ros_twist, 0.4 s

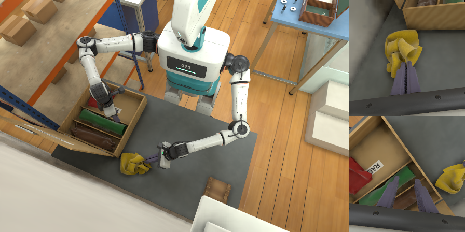R 453 -279 992, 0 0 -100, 73 68 0, 40. L 592 -63 841, 31 -67 -68, -94 -31 -13, 3. Base. Camera 752 183 1983, -37 -16 -91, -35 94 -2

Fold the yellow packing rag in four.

right_twist: {linear: {x: 0.000, y: 0.000, z: 0.000}, angular: {x: 0.00, y: 0.00, z: 0.00}}
right_gripper: {position: 0.040}
left_twist: {linear: {x: -0.022, y: 0.049, z: 0.074}, angular: {x: -0.02, y: 0.00, z: 0.01}}
left_gripper: {position: 0.000}
cmd_vel: {linear: {x: 0.000, y: 0.000}, angular: {z: 0.000}}
